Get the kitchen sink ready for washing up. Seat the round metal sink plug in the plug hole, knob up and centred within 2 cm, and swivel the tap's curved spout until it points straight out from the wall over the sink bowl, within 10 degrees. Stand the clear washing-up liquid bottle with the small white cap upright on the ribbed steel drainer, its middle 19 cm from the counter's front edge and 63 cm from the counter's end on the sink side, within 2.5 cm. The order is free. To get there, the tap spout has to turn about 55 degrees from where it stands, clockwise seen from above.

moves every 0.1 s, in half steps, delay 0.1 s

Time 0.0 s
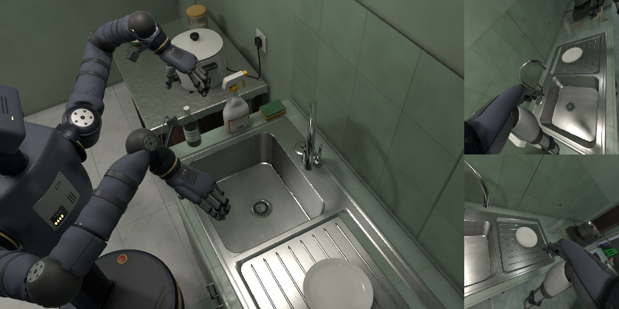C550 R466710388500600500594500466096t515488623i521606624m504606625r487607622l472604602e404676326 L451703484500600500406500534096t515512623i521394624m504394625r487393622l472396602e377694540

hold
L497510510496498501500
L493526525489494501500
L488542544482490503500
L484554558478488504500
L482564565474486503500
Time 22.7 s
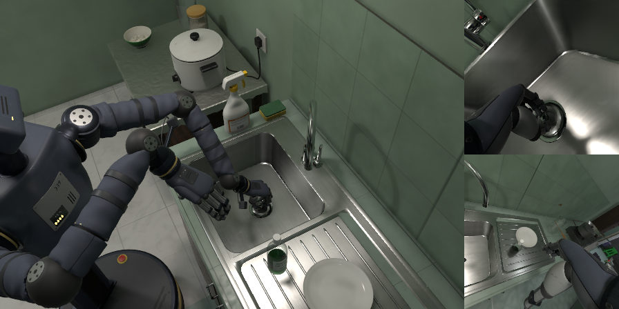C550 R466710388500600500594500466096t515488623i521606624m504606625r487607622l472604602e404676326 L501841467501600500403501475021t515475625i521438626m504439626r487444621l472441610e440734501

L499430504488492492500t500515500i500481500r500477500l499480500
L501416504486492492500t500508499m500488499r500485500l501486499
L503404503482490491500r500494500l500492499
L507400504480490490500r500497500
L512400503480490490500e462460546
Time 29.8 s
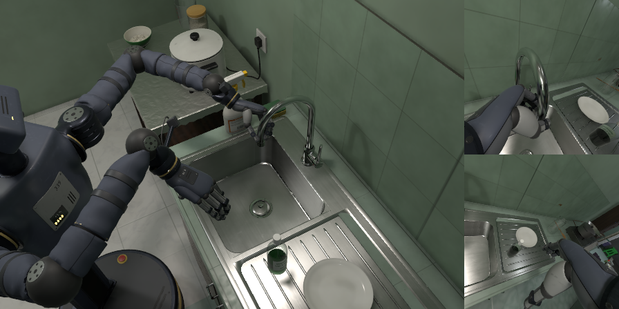C550 R466710388500600500594500466096t515488623i521606624m504606625r487607622l472604602e404676326 L504744467519567428403501475014t516469624i520443625m504437626r487441622l472443610e402712536

L497500503500498500500t500504500i500495500m500496500r500495500l500495500
L494496523t499511500i500485501m500489500r500488500l500484500
L486490544499502502500t499517500i500479501m500484500r501484500l500478500
L475484559l500483500e457512513
L464476563498502499500r500490500l501490499e447516512
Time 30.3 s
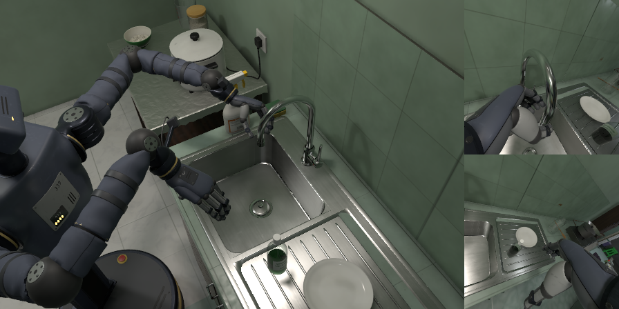C550 R466710388500600500594500466096t515488623i521606624m504606625r487607622l472604602e404676326 L502743474518567428403500475046t515483624i520423626m504422626r488425622l472421610e398712538

L452468547500504500500e442518513
L444466528
L450472515
L461478506499500502500
L479488502
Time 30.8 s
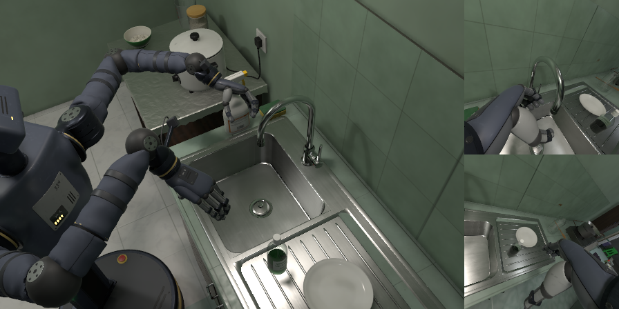C550 R466710388500600500594500466096t515488623i521606624m504606625r487607622l472604602e404676326 L488734484517567428403499476055t515489624i520419626m504418626r488418622l473415609e382717541

hold
hold
hold
hold
hold
hold
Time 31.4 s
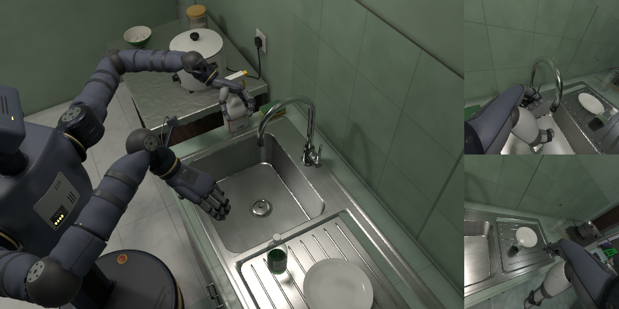C550 R466710388500600500594500466096t515488623i521606624m504606625r487607622l472604602e404676326 L488734484517567428403499477055t515489624i520419626m504418626r488418622l473415609e381717541

hold
hold
hold
hold
hold
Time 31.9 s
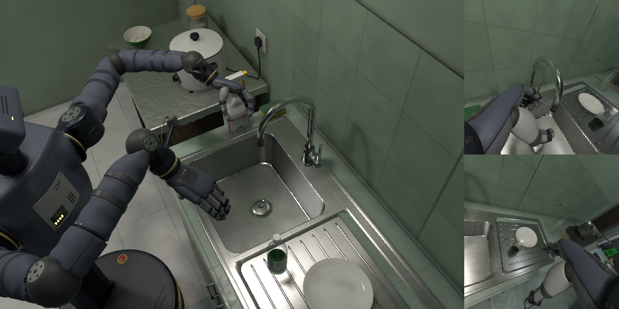C550 R466710388500600500594500466096t515488623i521606624m504606625r487607622l472604602e404676326 L488734484517567428403499477055t515489624i520419626m504418626r488418622l473415609e381717541

hold
hold
hold
hold
hold
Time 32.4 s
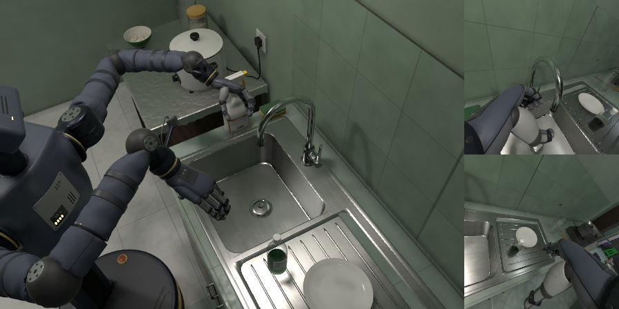C550 R466710388500600500594500466096t515488623i521606624m504606625r487607622l472604602e404676326 L488734484517567428403499477055t515489624i520419626m504418626r488418622l473415609e381717541

done
